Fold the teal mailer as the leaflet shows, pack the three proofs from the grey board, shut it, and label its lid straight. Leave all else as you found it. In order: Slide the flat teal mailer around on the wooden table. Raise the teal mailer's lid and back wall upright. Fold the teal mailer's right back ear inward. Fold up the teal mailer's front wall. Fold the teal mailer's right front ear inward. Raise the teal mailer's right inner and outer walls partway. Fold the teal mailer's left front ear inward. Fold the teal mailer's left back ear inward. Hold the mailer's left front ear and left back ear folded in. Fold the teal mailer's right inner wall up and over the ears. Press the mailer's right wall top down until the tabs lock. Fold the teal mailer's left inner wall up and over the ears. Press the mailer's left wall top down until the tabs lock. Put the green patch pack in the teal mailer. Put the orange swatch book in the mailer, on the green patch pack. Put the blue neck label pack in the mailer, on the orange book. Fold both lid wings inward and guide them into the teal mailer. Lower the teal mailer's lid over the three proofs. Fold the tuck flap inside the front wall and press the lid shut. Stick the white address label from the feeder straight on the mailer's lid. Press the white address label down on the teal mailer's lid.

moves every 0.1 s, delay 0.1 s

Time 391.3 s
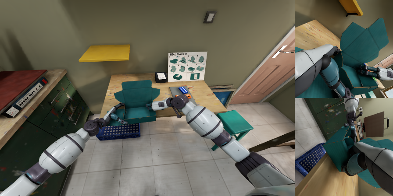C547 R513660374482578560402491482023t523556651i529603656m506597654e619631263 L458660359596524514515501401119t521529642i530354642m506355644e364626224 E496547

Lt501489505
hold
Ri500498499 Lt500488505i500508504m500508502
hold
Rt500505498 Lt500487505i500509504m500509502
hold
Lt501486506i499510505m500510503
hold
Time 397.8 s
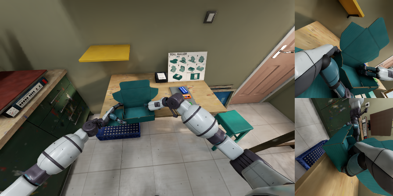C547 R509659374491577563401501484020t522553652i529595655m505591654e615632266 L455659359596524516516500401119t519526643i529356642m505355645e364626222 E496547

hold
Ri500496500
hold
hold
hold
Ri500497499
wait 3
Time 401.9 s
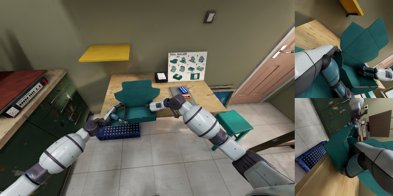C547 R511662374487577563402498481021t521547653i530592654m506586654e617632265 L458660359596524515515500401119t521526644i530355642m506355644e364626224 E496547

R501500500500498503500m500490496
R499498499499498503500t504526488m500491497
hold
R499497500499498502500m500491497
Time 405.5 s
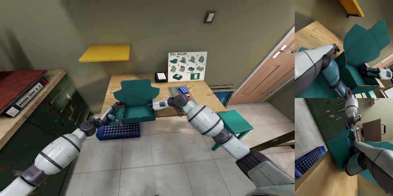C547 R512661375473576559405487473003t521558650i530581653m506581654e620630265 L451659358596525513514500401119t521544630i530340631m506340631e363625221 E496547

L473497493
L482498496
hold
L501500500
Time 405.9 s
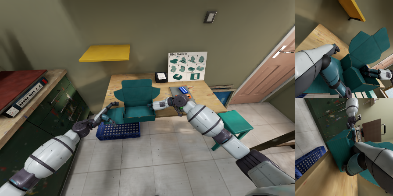C547 R513660375473576559405487473003t521558650i530581653m505580653e620630265 L443658356596525514514500401119t521544630i530340631m506340631e360623217 E496547

hold
hold
hold
R500502499502501501500t504518492i500488496m501487494 L493488488503505505500t500496503i500504504m500504504
R500505499503501501500t504515494i500490497m501488495 L487477478506510510500t500493507i500507507m500507507
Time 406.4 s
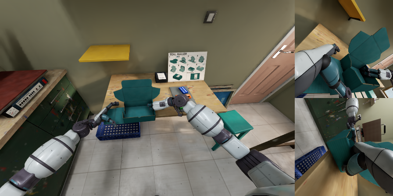C547 R512660375473576559405487473003t521558650i530581653m505580653e620630265 L443658356596525514514500401119t521544630i530340631m506340631e360623217 E496547

R500506498504502500500t504513495i500491497 L489474480508513512500t500490510i500510509m500510509
R500506497504502500500t503512495i499492497m500489495 L496479488507514512500t500489509i500511509m500511509
R500505498503501500500t503511496 L500481495507514512500t500488508i500511509m499511509
R500503500502501500500i500493498 L501482498507513512500i500511508m499511508e486478518
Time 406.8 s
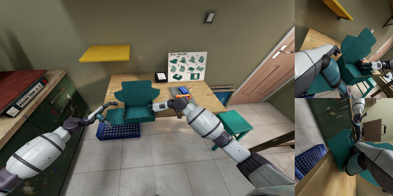C547 R512663374474573563404488475004t521557651i530581653m506580654e620631262 L439649348592539501496511401119t521534640i530350640m506350641e352612217 E496547

R500503500t503510496i500493498 L504484499508513512500i500511508m500511508e489481520
Rm501490495 L507485500508513512500t500497501i500511507m500511507
L510488502507513512500t500498501i500511506m500511506
Ri500494498 L512489504507513513500t500497502i500512504m500512503
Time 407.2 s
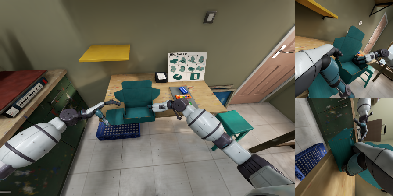C547 R512663374475572565404489475004t521557651i530582653m505580654e620632261 L441643347582556490475520405119t521525645i530363650m506363651e347604225 E496547

Ri500493498m501489495 L514490504507513513500t500494504i500512503m500512502
L515490504508513512500t500492505i500509501m500510500
L515491504508513512500t500491505i500507500m500510500
L516491504507513512500t500490504i500508500m500510500
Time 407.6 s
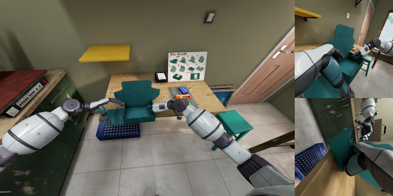C547 R512663374475572565404489475004t521557651i530582653m506580653e620632261 L446639348568572482453523415119t521519649i530378655m506378654e347601235 E496547

L516490505507513512500t500489502i500509500m500511500
L518492506508513512500t500489501i500510500m500511500
L521494508508513513500t500491500i500511500m500511500
L524496510508513513500t500491500i500511500m500511500
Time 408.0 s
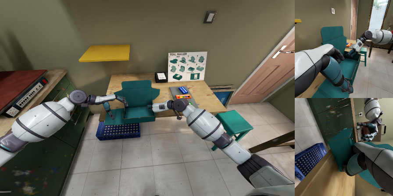C547 R512663374475572565404489475004t521557651i530582653m506580653e620632261 L453636350550584479434521428095t521506653i529389654m506391654e350600247 E496547

L526497511508513512500t500490500i500511500m500511500
L527498512507513512500t500489500i500511500m500505500
L528498512507512512500t500489500i500505500m500505500e520498539
L528498513508512512500t500489500i500504500m500503500
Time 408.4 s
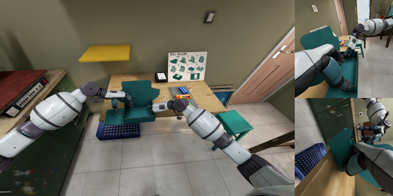C547 R512663374475572565404489475004t521557651i530582653m506580653e620632261 L461635353532593481420516443073t521495653i529401655m506403654e357602262 E496547

L528499512508513513500t500489500
L529499512508513513500t500499500
Rt503510497m500488495 L532500515508513512500t501493499i500507499m500504499
L535502518508513512500t500499500i501500500m500501500
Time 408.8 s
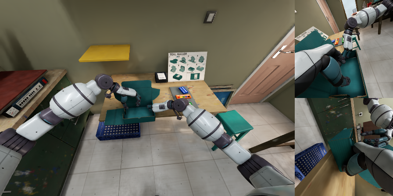C547 R512663374475572565404489475004t521557651i530582653m506580653e620632261 L474635359508599489407503462055t521482653i529407655m506406654e368600279 E496547

L538504521508512512500t500495500
L540505523507512512500t500493500i500501500m500501500
L539508523506511510500t500499500i500499500m500499500
L536511521505508508500t500499500
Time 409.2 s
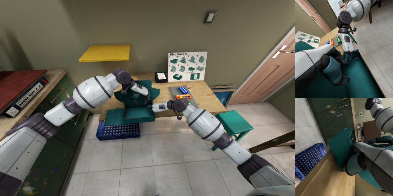C547 R512663374475572565404489475004t521556651i530581653m506580653e620632261 L489637369489599500403489480050t521478653i530408654m506408654e384599296 E496547

L525514514504504504500
Rt503512495m500488494 L514512509502502501500e514500508
L505508504
L501503501
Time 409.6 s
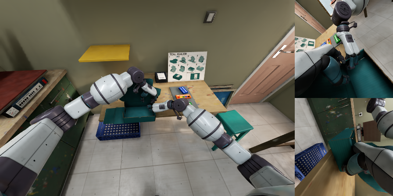C547 R512663374475572565404489475004t521556651i530581653m506580653e620631260 L500642375482598506402482487050t521477653i530407654m506407654e396598304 E496547

L500502500500500500500
hold
hold
hold
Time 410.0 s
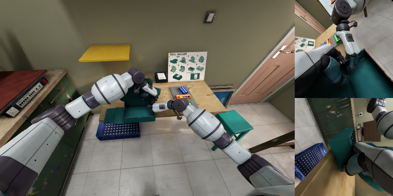C547 R512663374475572565404489475004t521556651i530581653m505579653e620631261 L501643376482598507402483487050t521477653i530407654m506407654e397598305 E496547

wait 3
Rt504521491i500487496m501485493 L501502500
Rt504523490i500485496 L501504499500501500500
Rt504524489m501484492 L501506499
L501507500500501500500
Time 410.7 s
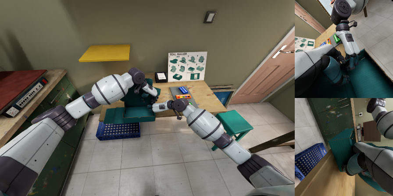C547 R512663374475572565404489475003t521557651i530581653m505579653e620631261 L501644376482598507402483488050t521477653i530407654m506407654e397599304 E496547

Ri500485495 L500508500
L500508500
L499510500
L499513500i500497501m500499501
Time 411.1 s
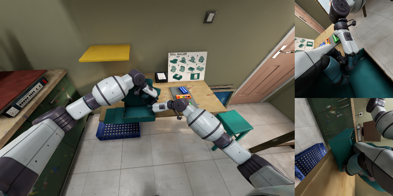C547 R512663374475572565404489475003t521557651i530581653m505579653e620632261 L501646376482598507402483489048t521477653i530410654m506408654e397600304 E496547

L498516500i500495501
L497519500i500493501m500497502
L497519500i500491501
Li500489501m500495503
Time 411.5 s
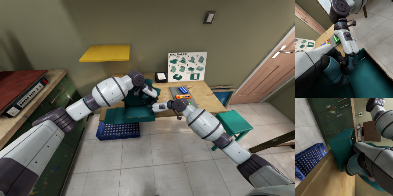C547 R512663375475572565404489475003t521557651i530581653m505579653e620632262 L502647376485598508402486488045t521477653i530413654m506410652e397601304 E496547

Li500487502m500494504
Li500486502m500493504
Li500485502m500492505
Li500485501
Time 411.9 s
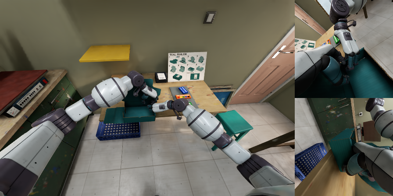C547 R513663375475572565404489476003t520557651i530581653m505579653e620632261 L502647376486599509402487489046t521477653i530412654m506409653e396602303 E496547

L497520500i500485501
L497522500497500505500i500485501m500493504
L500518501m500493503
Rt503528487m501490495 L498518500i501496500
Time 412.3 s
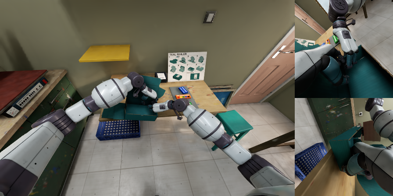C547 R513663375475572565404489476003t522554652i530580652m505574651e620631261 L501649376486599509401487489055t521477653i529400655m505404656e396602302 E496547

Li501502500m500500501
Rt498530486m501495498 Li500509499m500501500
Li500510499
Lm501499499
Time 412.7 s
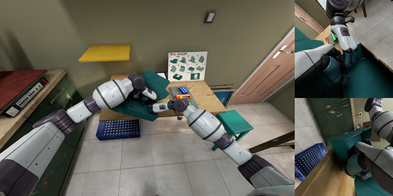C547 R513663374475572565404488475003t525553653i529581652m506571649e621631260 L501652376484598508402485489055t521477653i530399655m505405657e397603302 E496547

Li500507500
Rt497530486 L500500500i499507500m502498499
L500497500m501497499
L500494500i499507499m501496499
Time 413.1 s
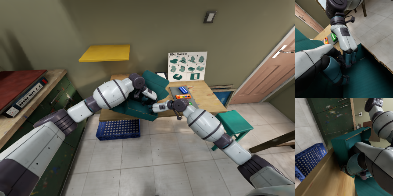C547 R513663374475571565404488475003t525553653i529581653m506572650e620632260 L501652376483598507402484489051t521477653i530404655m506408655e397603302 E496547

Rt496529486 L500492500m501494500
L500492500m500494500
L500493500i500501500
L500493500i500497500
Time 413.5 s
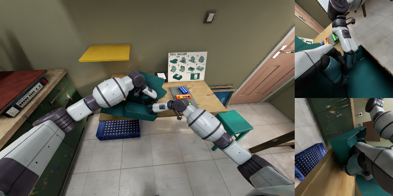C547 R512663374474571565404488475003t523554652i530581653m506574650e620632260 L501649376482598507402483489048t521477653i529410654m507406654e397601303 E496547

L500492500
L500490500m500501500
Rt500526487m501488495 L499489499m500503500
L498485498
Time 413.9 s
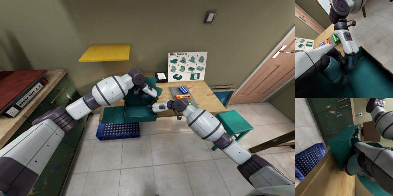C547 R512663374474571565404488475003t521555652i530580653m506577651e620632260 L501646375482598507402483489051t521477653i529408654m506404654e397600304 E496547

L498484497
L499490498
hold
hold
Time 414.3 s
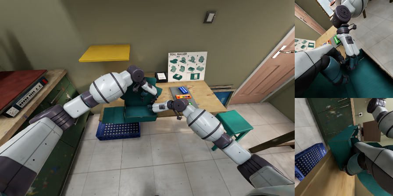C547 R512663374474571565404488475003t521556652i530580653m506578651e620632261 L500639374482598507402483489050t521477653i529407654m506406654e396597305 E496547

L500500501
hold
hold
R499502500500500497500 Lt500497500i500502500m499503500
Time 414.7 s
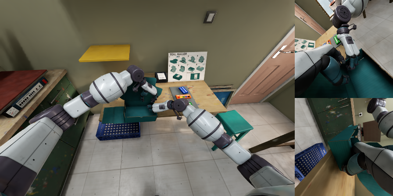C547 R512663374474571565404488475003t521556652i530580653m506578651e620632260 L500639374482598507402483489050t521477653i529407654m506406654e396597305 E496547

R498502500500501494500 L501501500t500494500i500506500m499506500
R497503500500502493500 L501502500500499500500t500490500i500509500m500509500
R497503500501502493500 L502504501t500490500i500510500m500510500
R498503500501502493500 L504505502499498500500t500493499i500503500m500502500
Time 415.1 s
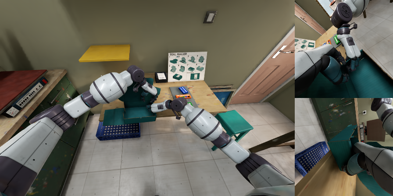C547 R511663374481572566403496476003t521556652i530580652m506578651e619632262 L500639374482598507402483488035t521470653i529414654m506414654e396598305 E496547

R498503500500502493500 L505506502498497500500t500502500i500499500m500500501
R498503500500502492500 L505507502498497500500t500501500i500501500m500502500
R498504500501502492500 L505507503498497500500t500499500i500501500m500501500
R498504500500501494500 L505507502499497499500t501484496i500511498m500505498
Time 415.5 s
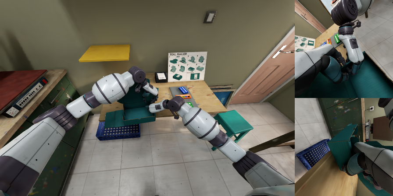C547 R510662374490573568402507479003t521555652i530580652m506578651e617632264 L502642375482598503403482485030t521468653i529417654m506417655e398599305 E496547

R498504501500501496500m501488496 L504506502499497499500t500500501i500500501m500501500
R499504501 L502504502t500503501i500498501m500500501
L501501501t501493499i500505499m500504500
Lt500501500i500501500m500501500
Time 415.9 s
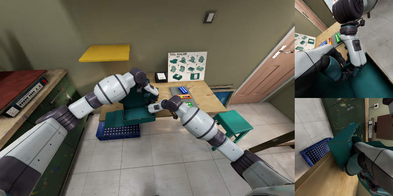C547 R510662374494572569403511480003t521555652i530579652m506577651e615633265 L503643376482598501403483482025t522464653i529419655m506418655e400600305 E496547

hold
Rt501528487m500490497 L500501501i500496501
L500504501
R499505501 L500507501
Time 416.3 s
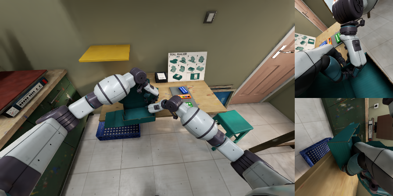C547 R510662374494572569403511480003t520555652i530579652m506577651e615633265 L504644376482598502403483482023t522464653i529420655m506420654e400600305 E496547

R499506501 L499509501e499500500
L499510501
R500506501499500499500 L499512501
L499516500
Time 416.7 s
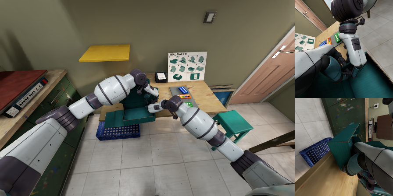C547 R510663374494572569403511480003t520555652i530579652m505577651e615633266 L504646376483599502403484482023t521464653i529421654m506420654e400600306 E496547

L497520500
L496522500i501495502
L495522500i501492503
R499505502 Li501490504
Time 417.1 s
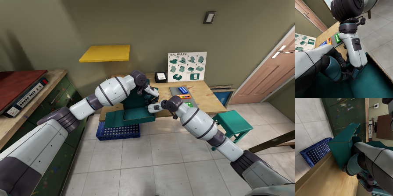C547 R510663374494572569403511480003t518555652i530580653m505578652e615633266 L505647377485599502403485482019t521464653i529427652m506422653e400602305 E496547

Rt505528487 Li501488504m500497502
Li501486505m500496503
Rt503521491i500489497m501491497 L494519500i501485505
R499504502t501507497i500496499m500497499 L495516500i501483506m500495503
R499503502t500499500i500501500m500501500 L497512500i502482505m500494502
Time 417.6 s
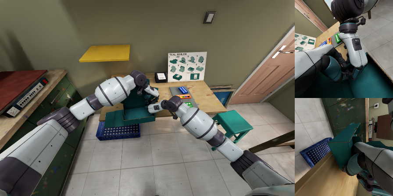C547 R510663374494572569403511480004t518555652i530580653m505578652e615633266 L505647377485599502403486482020t521464653i530427652m506422654e400602305 E496547

R499502502 L499508501i502481504m500495502
Ri500501500m500501500 L501504501i502480504m500495502
Rt501501499i500502500m500501500 L501499501i501480504
R500499502t500499499i500503500m500503500 L502494500i501481503m499498501
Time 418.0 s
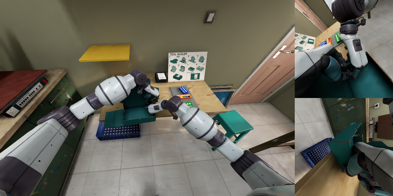C547 R510663373495573568403512480009t518551653i530581653m505579652e615633265 L505646376483599501403484482025t521464653i531421655m506417656e401601305 E496547

Rt501493499i500508501m500508501 L502494500i500486502m499502499
Rt502482500i500513501m500512501 L500495500i499505498m500503498
Rt502477501i500516501m500514501 L499497500i499513498
Rt502479501i500515501m501514501 L500500499i499513497m500502499
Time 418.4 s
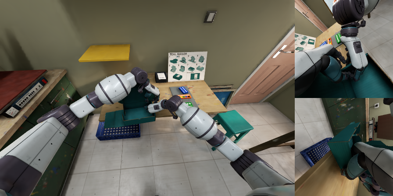C547 R510663374495573568403512480030t520540652i530592654m505589653e615633265 L505643376482598502403483482030t521464653i531409657m506418655e401599306 E496547

Rt501485501i500511501m501511501 Li499508499m500501500
Rm500506501
Ri500501500m500501500 Li500501500
Ri500499500m500498500
